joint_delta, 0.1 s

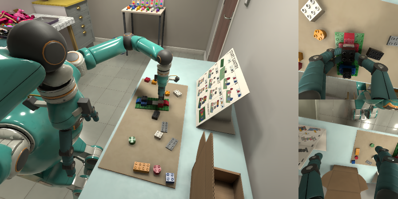R joints 12 131 65 111 -38 106 152, 311 -231 1117, 0 0 -100, 0 100 0, 126, tips 0 -75 146, 12 74 147, -12 74 147. L joints 110 71 -67 101 -84 96 -38, 530 223 880, 0 4 -100, -7 -100 -4, 26, tips 0 21 144, 12 -21 146, -12 -21 146. Torso joints 352. Base. Camera 475 -449 1454, -1 74 -67, 100 3 2

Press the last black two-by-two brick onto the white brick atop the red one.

L499503500506496497508485t500478491i500518494m500518494 B500500500
